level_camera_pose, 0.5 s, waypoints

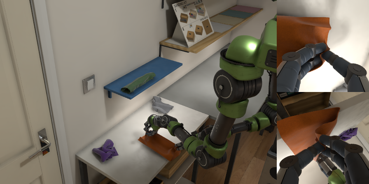R 238 1036 1187, -83 55 10, -40 -45 -80, 0, tips 0 -5 146, 12 3 147, -12 3 147. L 73 1033 1315, -25 89 38, -61 -45 65, 0, tips 0 5 146, 12 -3 147, -12 -5 148. Camera 1093, 1 50 87, 100 -1 0
R559759547417555510460455420000t500500500i500500500m500500500 L518758579475589538439455565000t500500500i500500500m500500500

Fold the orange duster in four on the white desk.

R563762551418555512459456420000t500513493i500489495m500490495 L522762584473589536443455569000t500487494i500510495m500512495
